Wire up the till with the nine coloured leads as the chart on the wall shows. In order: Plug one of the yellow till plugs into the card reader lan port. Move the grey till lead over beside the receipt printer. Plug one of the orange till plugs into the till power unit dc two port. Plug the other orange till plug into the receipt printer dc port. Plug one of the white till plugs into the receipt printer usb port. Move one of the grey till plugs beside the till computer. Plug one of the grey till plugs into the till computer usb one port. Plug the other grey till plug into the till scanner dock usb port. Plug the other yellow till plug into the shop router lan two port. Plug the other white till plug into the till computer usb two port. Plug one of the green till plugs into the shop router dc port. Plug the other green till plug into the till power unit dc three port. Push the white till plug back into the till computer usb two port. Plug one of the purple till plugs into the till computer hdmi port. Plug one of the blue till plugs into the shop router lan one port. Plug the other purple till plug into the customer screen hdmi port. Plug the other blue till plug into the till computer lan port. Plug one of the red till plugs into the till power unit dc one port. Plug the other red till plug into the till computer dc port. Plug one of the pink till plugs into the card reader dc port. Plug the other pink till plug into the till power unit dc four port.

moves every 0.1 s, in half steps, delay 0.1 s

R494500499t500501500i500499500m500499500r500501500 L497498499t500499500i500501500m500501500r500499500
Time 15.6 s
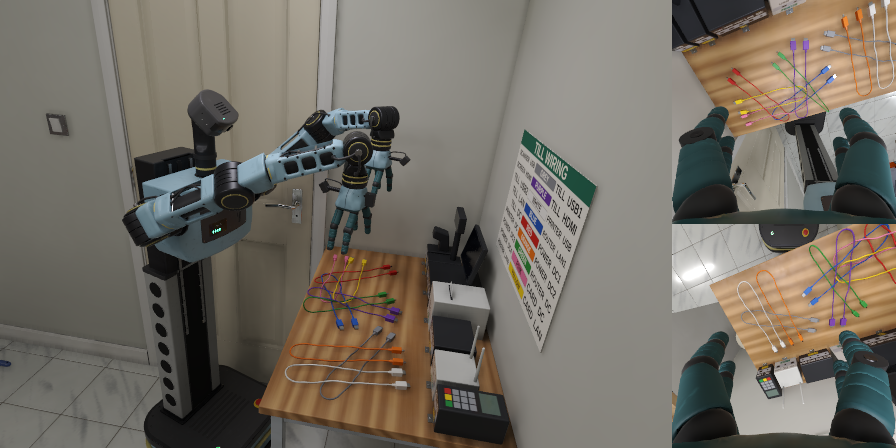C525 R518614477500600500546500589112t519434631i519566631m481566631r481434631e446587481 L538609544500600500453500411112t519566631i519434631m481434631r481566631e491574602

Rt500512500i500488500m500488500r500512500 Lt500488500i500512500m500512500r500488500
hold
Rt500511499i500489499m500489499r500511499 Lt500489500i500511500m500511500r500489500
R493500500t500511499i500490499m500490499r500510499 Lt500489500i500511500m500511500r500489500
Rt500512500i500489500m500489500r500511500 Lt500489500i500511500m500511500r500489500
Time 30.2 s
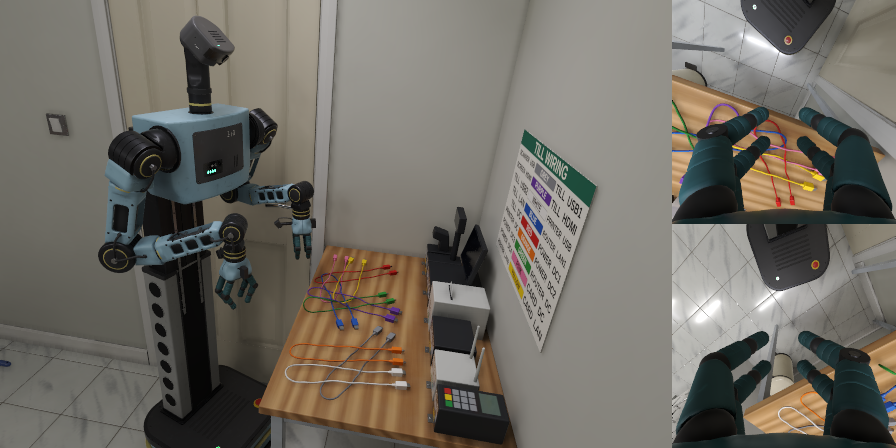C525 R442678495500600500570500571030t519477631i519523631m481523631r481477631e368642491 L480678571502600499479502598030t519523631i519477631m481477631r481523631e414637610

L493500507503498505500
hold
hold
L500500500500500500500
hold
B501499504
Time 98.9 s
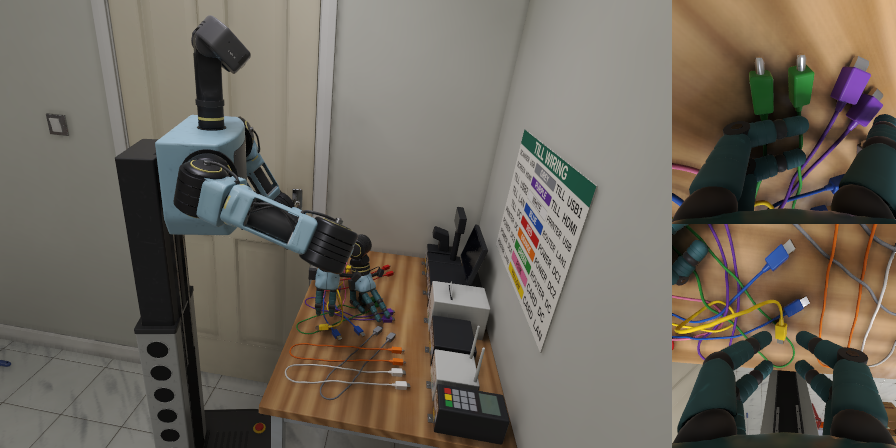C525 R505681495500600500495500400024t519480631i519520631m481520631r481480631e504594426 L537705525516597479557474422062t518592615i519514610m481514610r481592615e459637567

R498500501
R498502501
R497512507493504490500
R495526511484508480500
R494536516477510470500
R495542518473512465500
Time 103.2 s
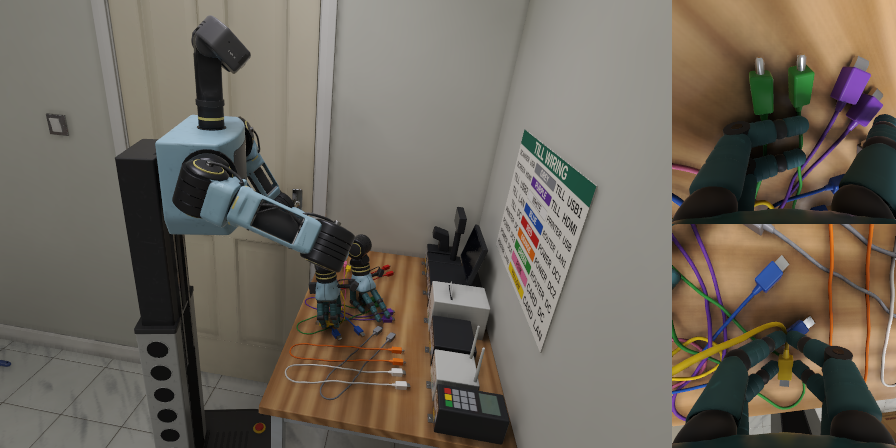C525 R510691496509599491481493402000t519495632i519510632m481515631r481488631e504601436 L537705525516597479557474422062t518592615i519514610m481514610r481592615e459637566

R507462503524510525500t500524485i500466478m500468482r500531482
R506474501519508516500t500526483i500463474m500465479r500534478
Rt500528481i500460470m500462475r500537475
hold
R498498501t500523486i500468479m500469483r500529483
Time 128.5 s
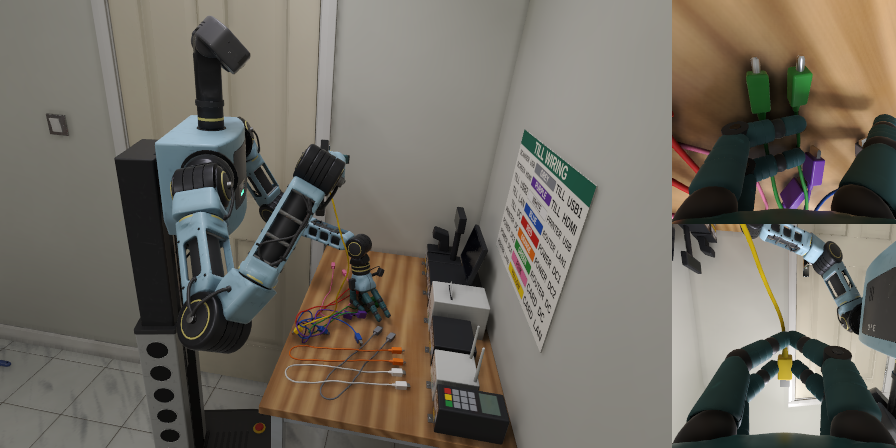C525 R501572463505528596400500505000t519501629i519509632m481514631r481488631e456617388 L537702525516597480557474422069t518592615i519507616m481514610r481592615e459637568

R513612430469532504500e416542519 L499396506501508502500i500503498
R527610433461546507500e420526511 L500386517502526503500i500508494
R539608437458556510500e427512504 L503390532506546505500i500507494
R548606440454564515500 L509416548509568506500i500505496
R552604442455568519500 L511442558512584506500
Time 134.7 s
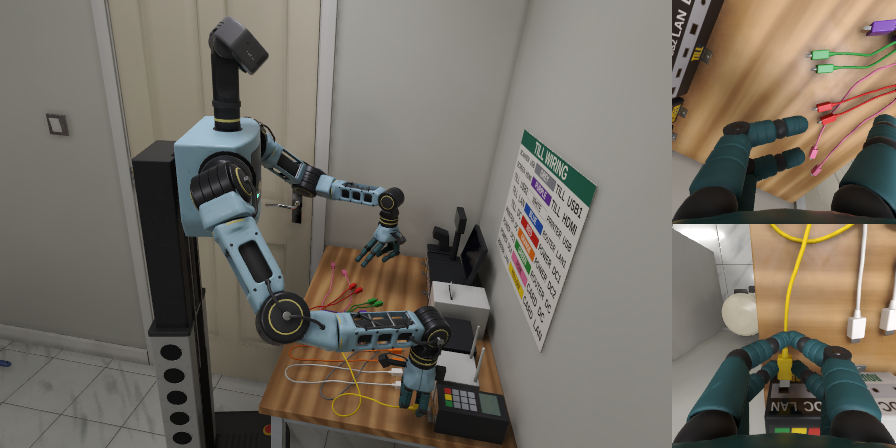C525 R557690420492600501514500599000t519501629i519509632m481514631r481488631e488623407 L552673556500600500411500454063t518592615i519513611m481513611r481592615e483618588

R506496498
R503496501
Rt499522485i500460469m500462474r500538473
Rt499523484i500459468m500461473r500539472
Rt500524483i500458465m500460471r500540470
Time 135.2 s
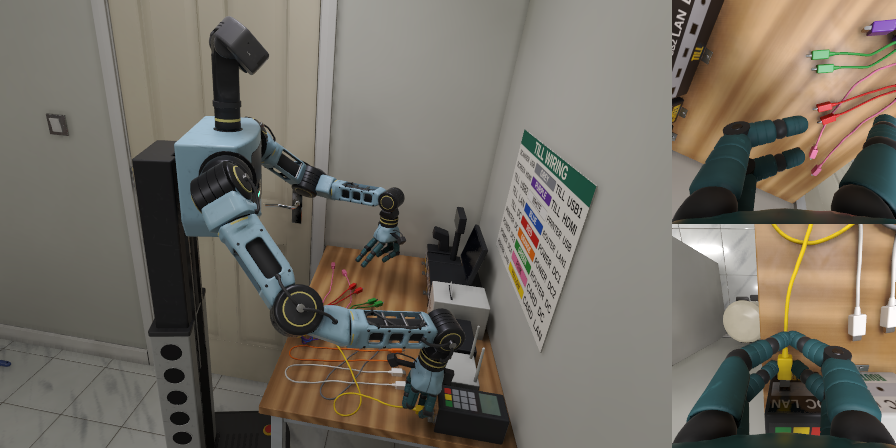C525 R559690419487599502514500599000t519501629i519509632m481514631r481488631e490622409 L552673556500600500411500454063t518592615i519513611m481513611r481592615e483618589

Rt500522485i500460469m500462474r500538473
Rt500517489i500466477m500469482r500531481
R498498501t500512494i500474485m500477489r500523488
Rt500511495i500476487m500479490r500521490
R501498502
R503498501t500513493i500474485m500477488r500523488
R506498501t500516490i500470481m500472485r500527484
R507498500t500518488i500466477m500469482r500531481
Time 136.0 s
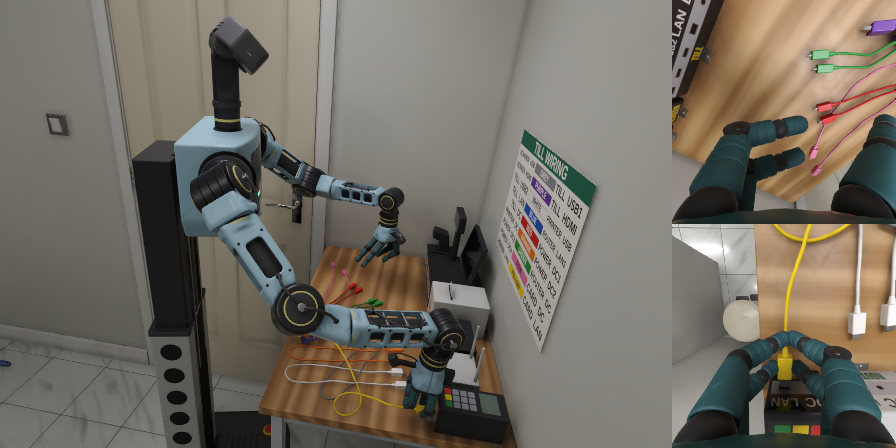C525 R559690419487599502514500599000t519500630i519510632m481515631r481488631e491621409 L552673556500600500411500454063t518592615i519513611m481513611r481592615e483618589

R509498499t500520486i500463473m500465478r500534477
R509498499t500515491i500469481m500472485r500528485
R510498498t500510495i500476487m500479490r500521490
R513498498t499513493i500472483m500475487r500525487
R515498497t499516490i500468479m500471483r500529483
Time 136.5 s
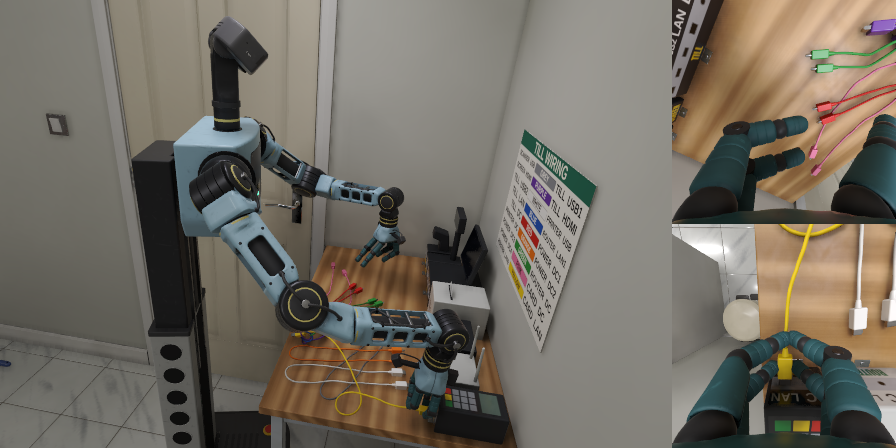C525 R561690419487599502514500599000t519500629i519510632m481515631r481487631e494620411 L552673556500600500411500454063t518592615i519513611m481513611r481592615e483618588

R515498497t500519488i500464475m500467480r500533479
R516496499t500521485i500461471m500464476r500536475
R518498497t500523483i500458466m500461472r500539471
R520498498t500524482i500457464m500459470r500540469
Rr500540470
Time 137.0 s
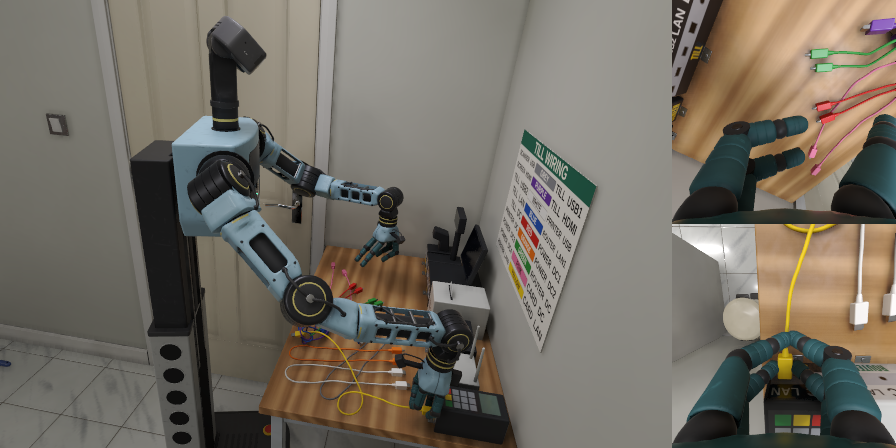C525 R563690419486599502514500599000t519501628i519510632m481514631r481488631e496619414 L552673556500600500411500454063t518592615i519513611m481513611r481592615e483618588

Rt500523483
hold
hold
hold
R504498499i500457465
R498498501t500516489i500464474m500466478r500534478
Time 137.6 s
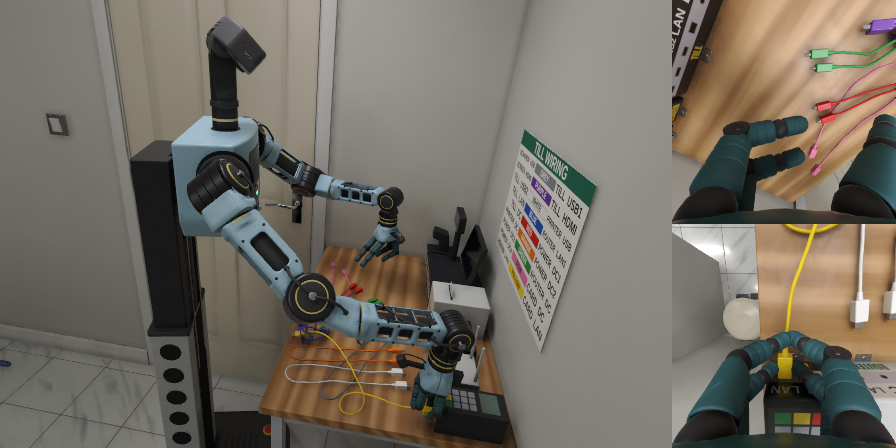C525 R563690419486599502514500599000t519501628i519510632m481514631r481488631e497619414 L552673556500600500411500454063t518592615i519513611m481513611r481592615e483618588

R498498501t500498498i500485490m500484492r500514492
R498494501t500481502i500507498m500503499r500495499
R492474503499500491500t500480503i500512499m500507500r500491500
R480448506497502482500i500514501m500508501r500491501
R448432524497506478500i500509501m500506501
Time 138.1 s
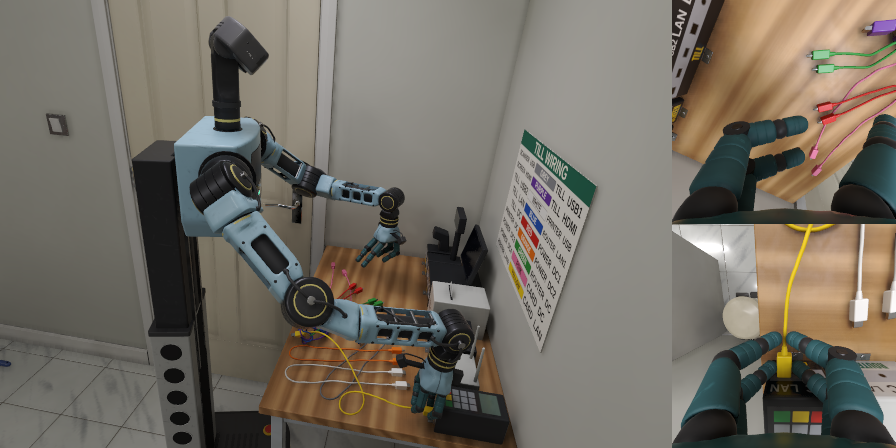C525 R563688419489599501514500599016t519483631i519516631m481518631r481482631e492620409 L553673556500600500411500454063t518592615i519513611m481513611r481592615e483618588

R417428545498514480500i500503500m500502500r500498500
R396442567498520487500
R387462583501524494500r500501500
R389480596502528499500
R392492604501530502500
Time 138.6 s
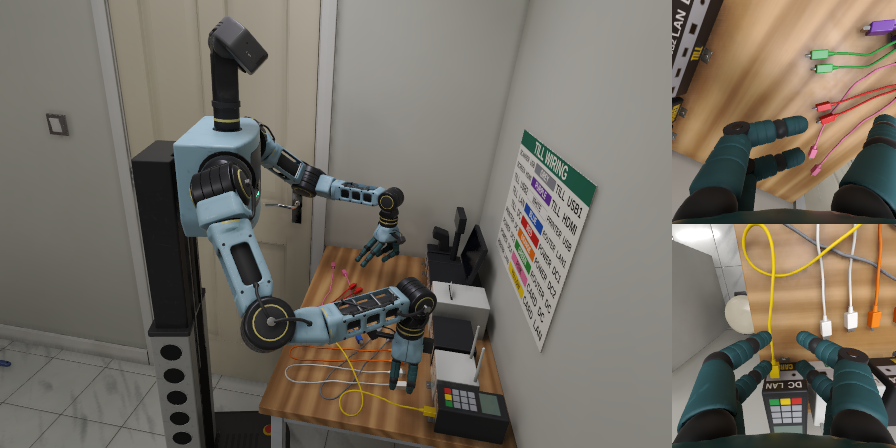C525 R546677430501600499525500597025t519480631i519521631m481521631r481478631e475625399 L552673556500600500411500454063t518592615i519513611m481513611r481592615e483618588

R397498611502530503500
R399502614502532503500
R400504616501532502500
R400506616501532502500
R403506613501532502500
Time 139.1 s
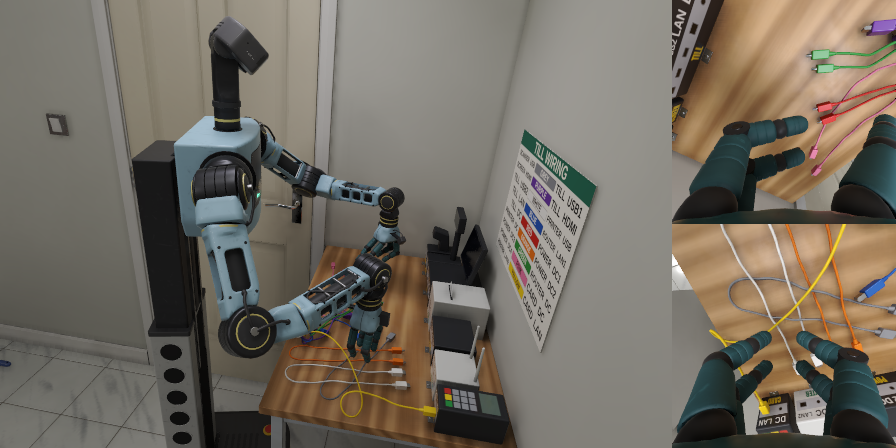C525 R526677453501600500546500589025t519480631i519521631m481521631r481479631e466633406 L552673556500600500411500454063t518592615i519513611m481513611r481592615e483618588

R405504609501530502500
R420504595501526502500
R435502574501520502500
R459502546
R479500522500506500500
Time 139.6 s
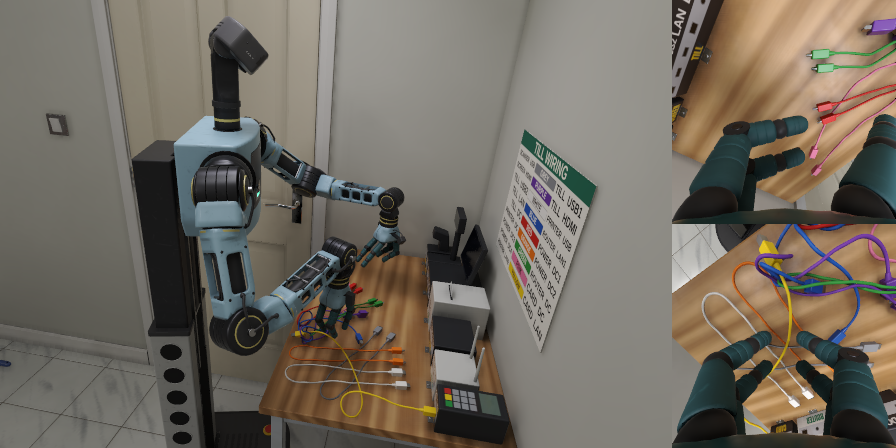C525 R510678473500600500562500579025t519480631i519521631m481521631r481479631e461639416 L552673556500600500411500454063t518592615i519513611m481513611r481592615e483618588

hold
hold
hold
R492514503t500505500i500495500m500496500r500505500
R487530506
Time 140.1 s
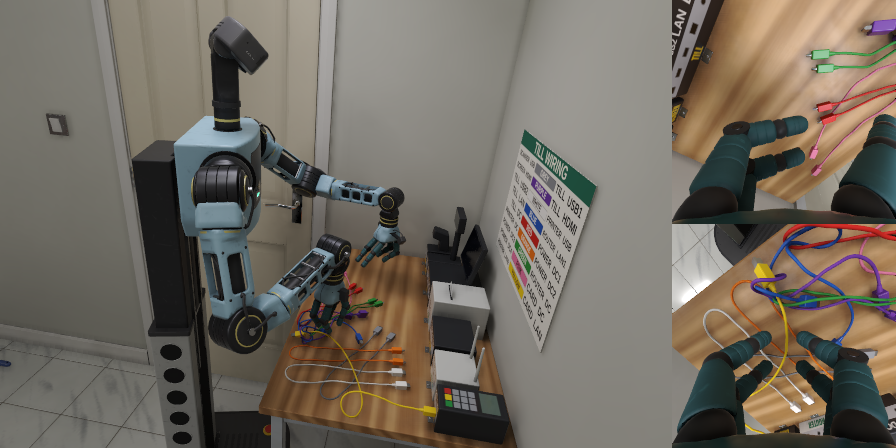C525 R508678475500600500563500578023t519481631i519520631m481521631r481480631e461639417 L552673556500600500411500454063t518592615i519513611m481513611r481592615e483618588

R484546509m500496500r500505500
R484554509t500503499i500498499r500503499
R487552506t499500500i500499500m500498500r500501500
R492546503502500499500
R496530501t500499500
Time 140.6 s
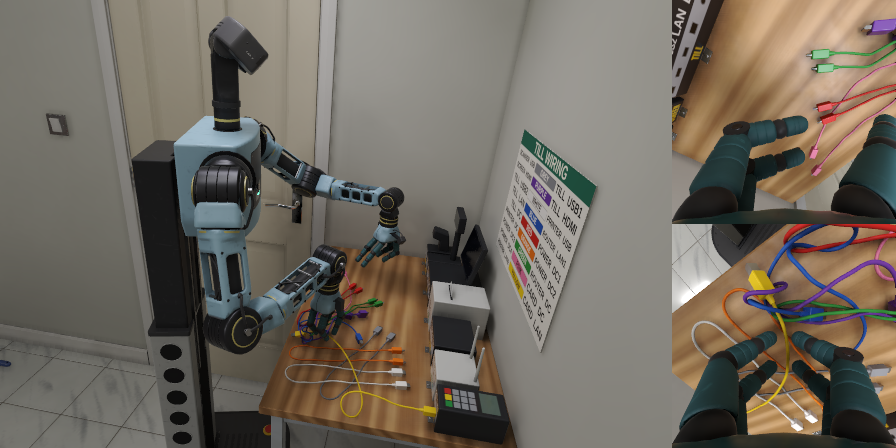C525 R506688476500600499563500578015t518485631i519516631m481516631r481484631e458640417 L552673556500600500411500454063t518592615i519513611m481513611r481592615e483618588

hold
hold
hold
R499500498
hold
hold
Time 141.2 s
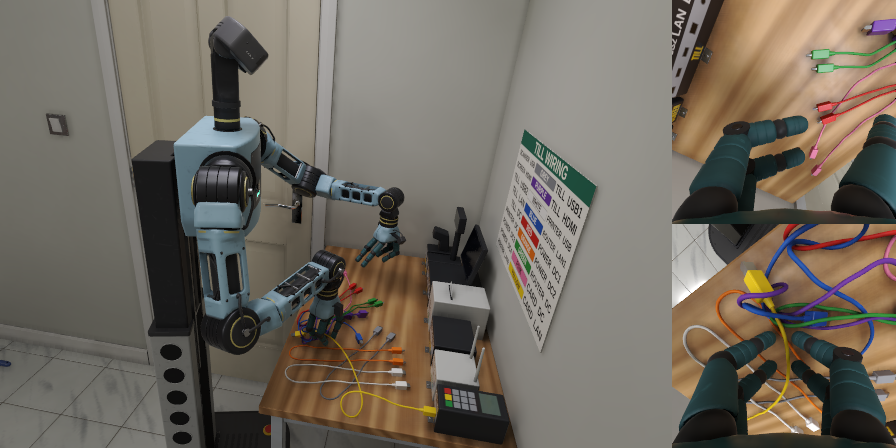C525 R506690476500600500563500578015t519484631i519516631m481516631r481484631e458640416 L552673556500600500411500454063t518592615i519513611m481513611r481592615e483618588

hold
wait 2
R499498498t500505500i500496500m500496500r500505500
R500496500
Rt500505500i500496500m500496500r500505500
Rt500505500i500496500m500496500r500505500
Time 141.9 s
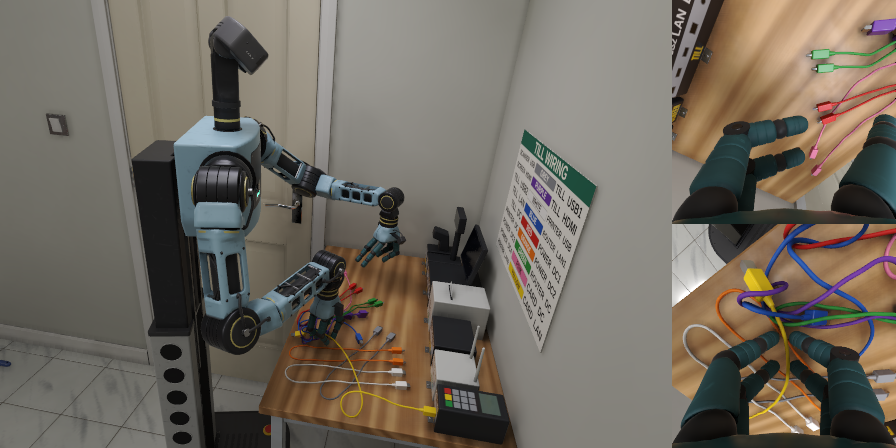C525 R506690476500600500563500578007t519489631i519512631m481513631r481488631e458640417 L552673556500600500411500454063t518592615i519513611m481513611r481592615e483618588

Rt500505500i500496500m500496500r500505500
Rt500505500i500496500m500496500r500505500
Rt500505500i500495500m500496500r500505500
R498498501t500506500i500495500m500496500r500506500
R502494503500494500500t500507499i500494499m500495500r500506499
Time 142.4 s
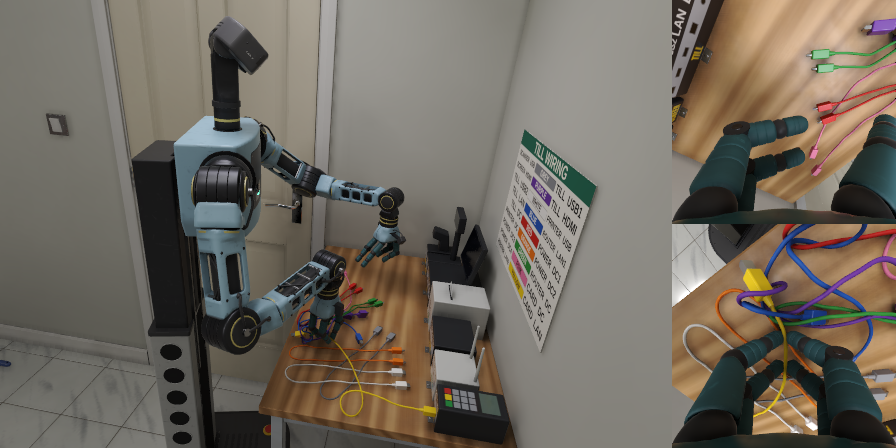C525 R506690476500600500563500578000t519494632i519510632m481509632r481494632e458640417 L552673556500600500411500454063t518592615i519513611m481513611r481592615e483618588

R506488505500490500500t500502499i500497499m500494500r500506499
R511486505500488500500m500493499
R517486503500490500500m500491498
R520488501500492500500t500510496i500487495m500487494r500514494
R522490500500494500500t500521488i500472483m500472482r500530481
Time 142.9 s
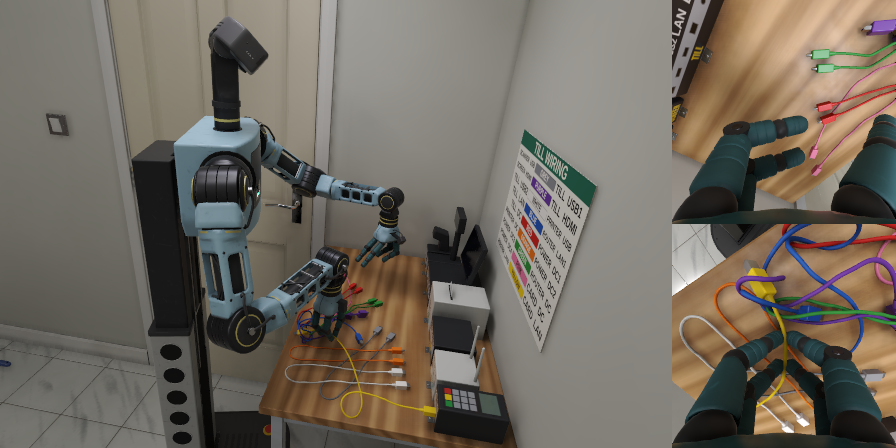C525 R509688477500600500557500582000t519494632i519509632m481507633r481494633e461640417 L552673556500600500411500454063t518592615i519513611m481513611r481592615e483618588

R522490500500494500500t500530480i500460469m500460468r500541466
R520492501t500531478i500458465m500459464r500542462
R513492501i500459466
Rm500460465r500541463
R500498500
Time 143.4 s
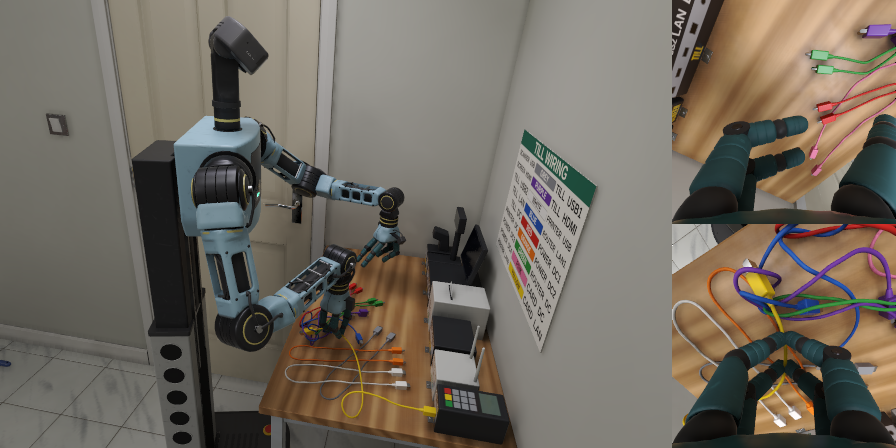C525 R512686477500600500555500583000t519497631i519507631m481506632r481496632e464639418 L552673556500600500411500454063t518592615i519513611m481513611r481592615e483618588

hold
hold
hold
R495494503
R491488508
R494484512
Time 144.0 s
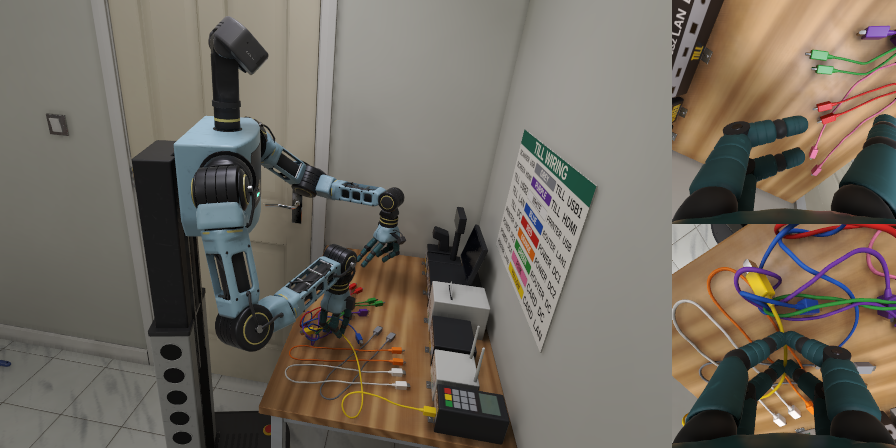C525 R512686478500600500555500583000t519497631i519507631m481506632r481496632e464639419 L552673556500600500411500454063t518592615i519513611m481513611r481592615e483618588

R496482512500498500500
R505484511
R512484506
R517486503
R520488501
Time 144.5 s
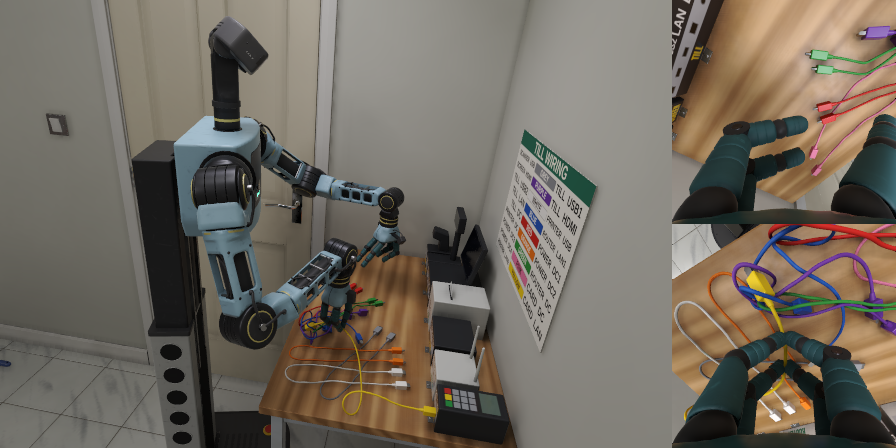C525 R513682480500600500555500584000t519497631i519507631m481506632r481496632e466640421 L552673556500600500411500454063t518592615i519513611m481513611r481592615e483618588

R520490501
R520490501
R520490501
R519490499
R513492498
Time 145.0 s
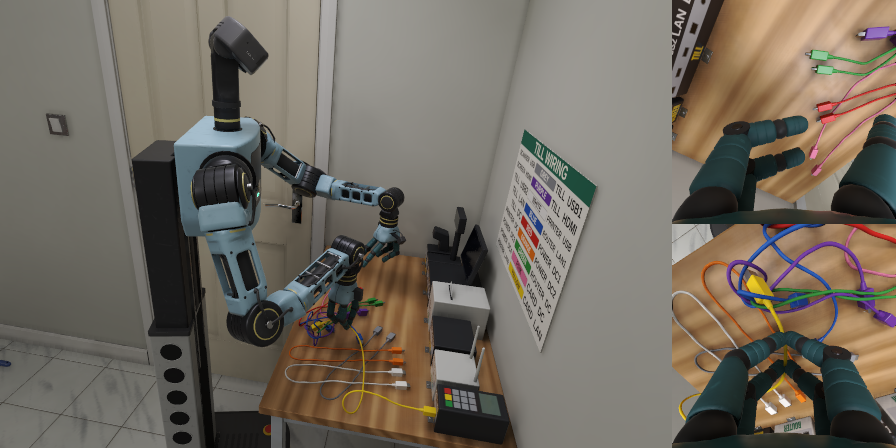C525 R518681480500600500555500584000t519497631i519507631m481506632r481496632e469639422 L552673556500600500411500454063t518592615i519513611m481513611r481592615e483618588

hold
hold
hold
R504492502498500494500
R509486503495500489500
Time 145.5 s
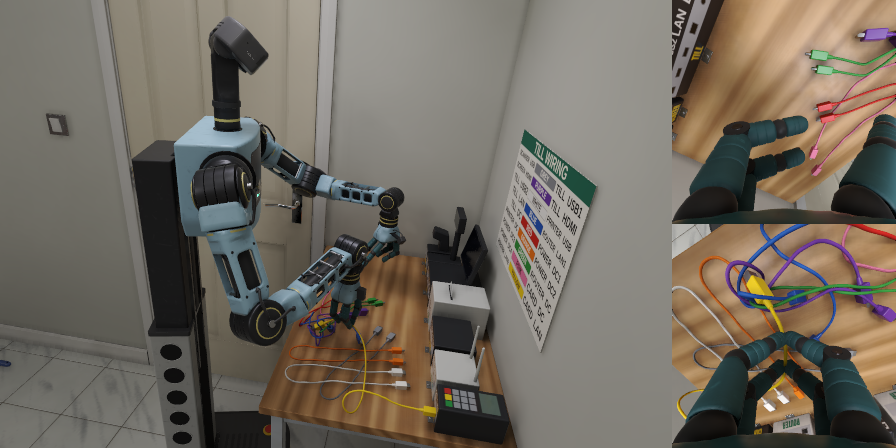C525 R519680480501600500555500584000t519497631i519507631m481506632r481496632e470639423 L552673556500600500411500454063t518592615i519513611m481513611r481592615e483618588

R515482504493500486500
R517480503490500485500
R519482504492500488500
R520484501494500492500
R522484500495500493500
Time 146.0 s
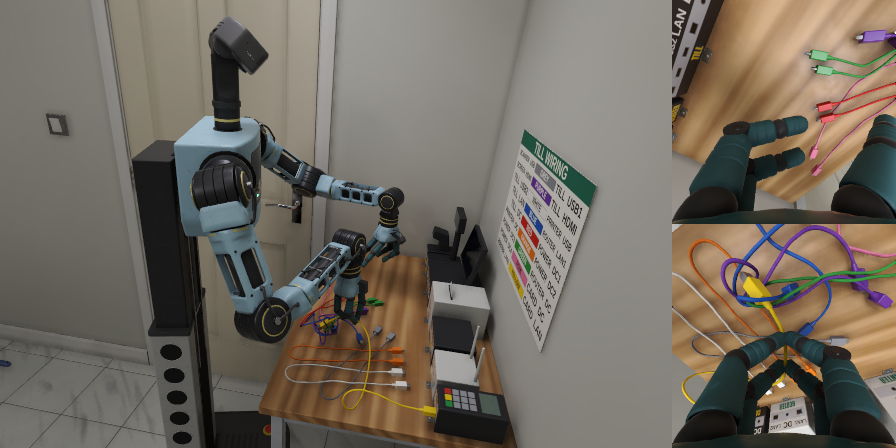C525 R523676481509599494555500584000t519497631i519507631m481506632r481496632e473638424 L552673556500600500411500454063t518592615i519513611m481513611r481592615e483618588

R522486500
R522486500497500495500
R520486501
R512490499
hold
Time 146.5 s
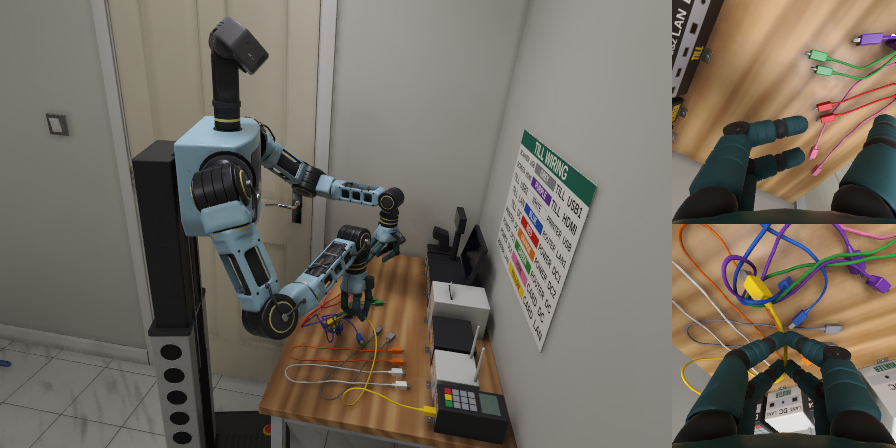C525 R528674481512599492555500584000t519497631i519507631m481506632r481496632e476637425 L552673556500600500411500454063t518592615i519513611m481513611r481592615e483618588

R502496499501500497500
hold
hold
hold
hold
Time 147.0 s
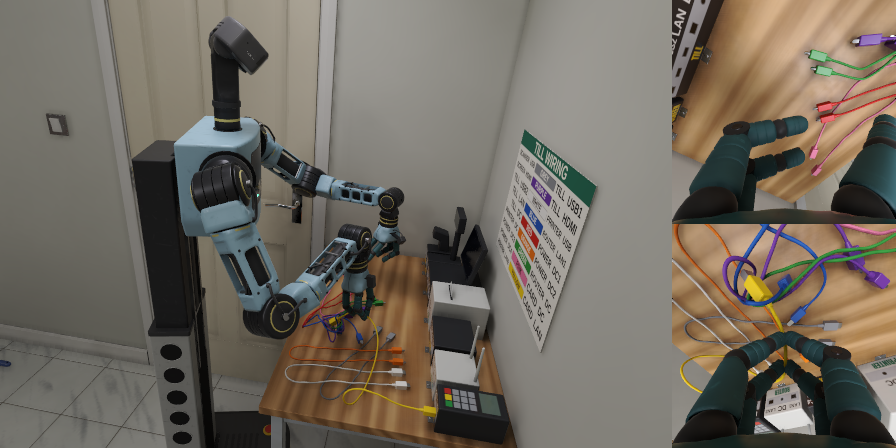C525 R528673481513599492555499584000t519497631i519507631m481506632r481496632e476637425 L552673556500600500411500454063t518592615i519513611m481513611r481592615e483618588

R493494505493494490500
R490488510487488482500
R487482514482482471500
R486480515481480465500
R484480516481478462500
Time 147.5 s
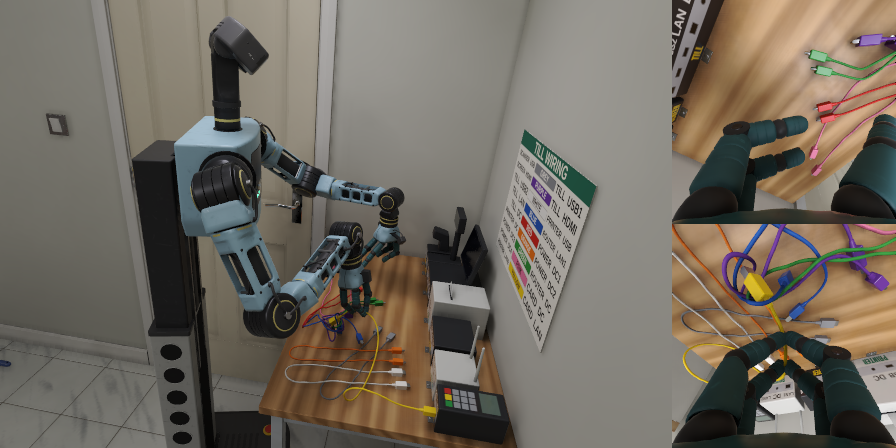C525 R527671482527595486547500588000t519497631i519507631m481506632r481496632e477637425 L552673556500600500411500454063t518592615i519513611m481513611r481592615e483618588

R484480516483476461500
R484480516484474460500
R483482514484472460500
R482482513487472460500t500528480
R482482513488470462500
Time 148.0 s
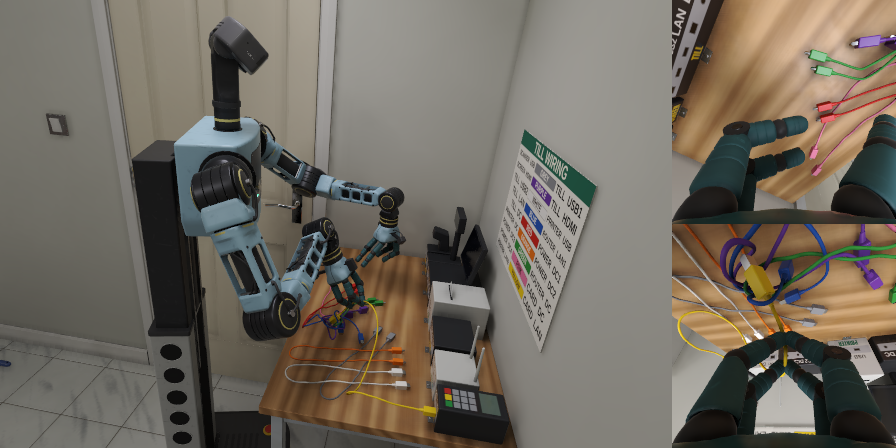C525 R525667486558580483528500596000t518497630i519507631m481505632r481496632e477636422 L552673556500600500411500454063t518592615i519513611m481513611r481592615e483618588

R482482513491470462500
R482482513493470461500
R484480509495468462500
R487476506497468463500
R497464502497466468500
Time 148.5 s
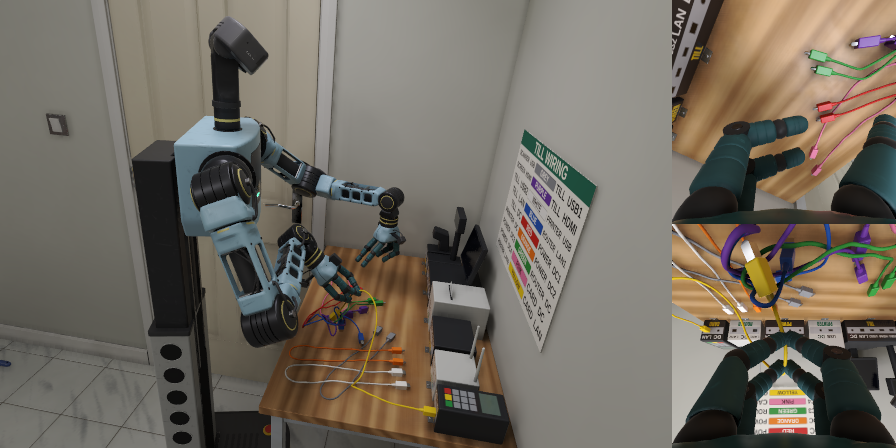C525 R522662488580560495506500600000t518497630i519507631m481505632r481496632e477634415 L552673556500600500411500454063t518592615i519513611m481513611r481592615e483618588

R506454498499466474500
R514448495501468480500
R515452494501472484500
R511466495
R505480497501490494500
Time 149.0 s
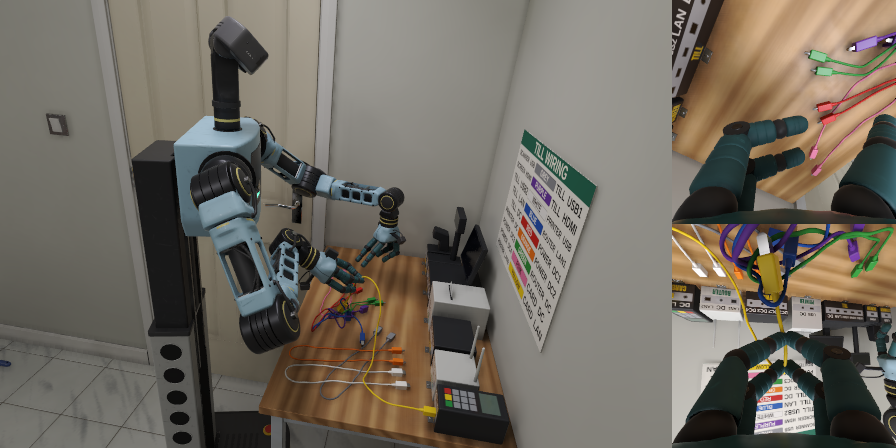C525 R525653488586551511487500599000t518497630i519507631m481505632r481496632e479628406 L552673556500600500411500454063t518592615i519513611m481513611r481592615e483618588

hold
hold
hold
R497500499
hold
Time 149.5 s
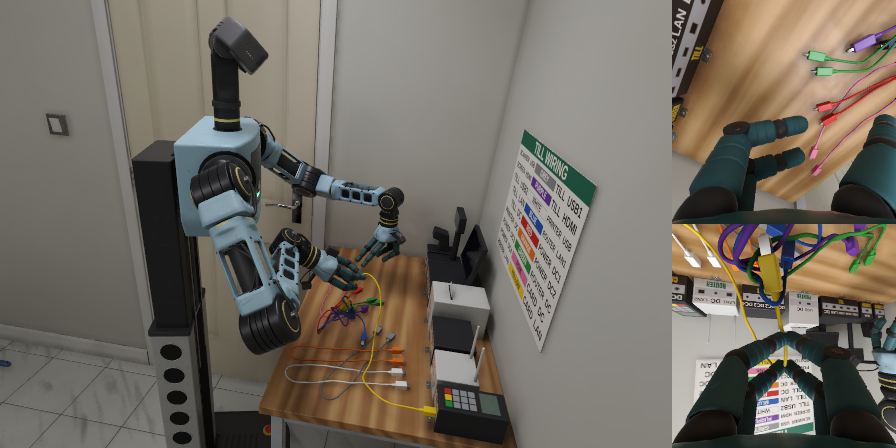C525 R525652488586550513486500599000t518497630i519507631m481505632r481496632e479627405 L552673556500600500411500454063t518592615i519513611m481513611r481592615e483618588

hold
hold
hold
R497500499500510493500
R494502499501522487500
R493502500501532480500
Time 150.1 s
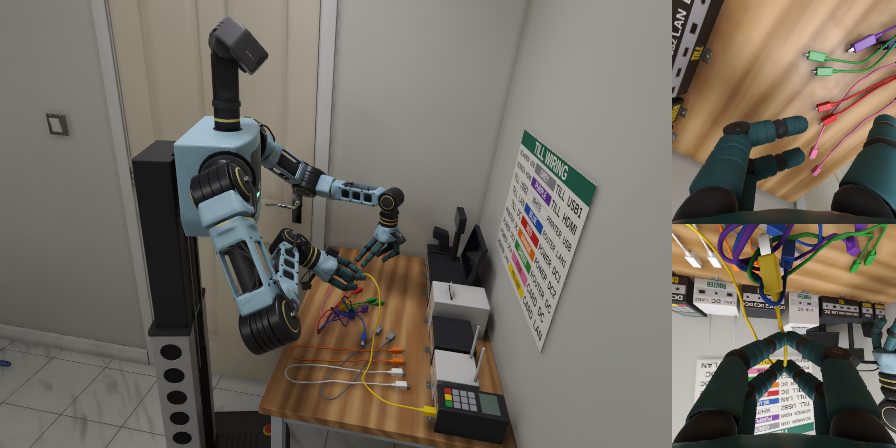C525 R525653488587548510488500599000t518498630i519507631m481505632r481496632e479628407 L552673556500600500411500454063t518592615i519513611m481513611r481592615e483618588

R491502501500536476500
R491502501499538474500e475542566
R490504500499540474500e463544567
R492502498497540475500e456542570
R494500499496540473500e456538570
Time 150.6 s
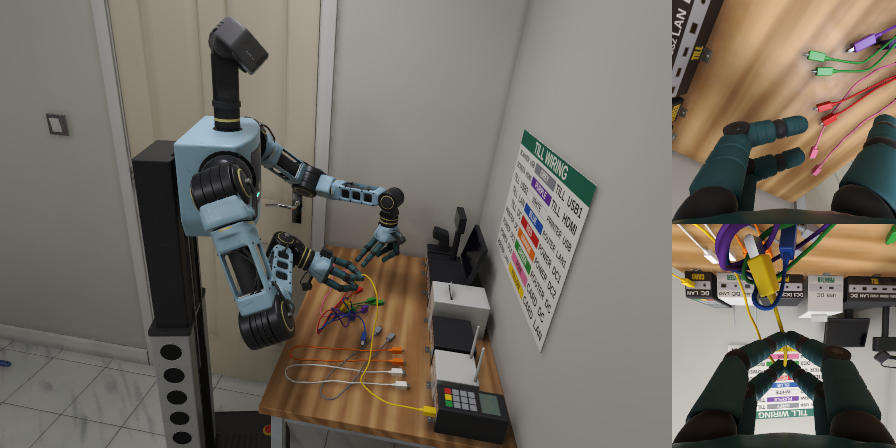C525 R524653487593533486514500599000t518498630i519507631m481505632r481496632e473637420 L552673556500600500411500454063t518592615i519513611m481513611r481592615e483618588

R503494498493540476500e460530572
R511490495493540476500e464524571
R520484494492538478500e472518568
R523484491493534483500e477514562
R517486493495524489500e486508544
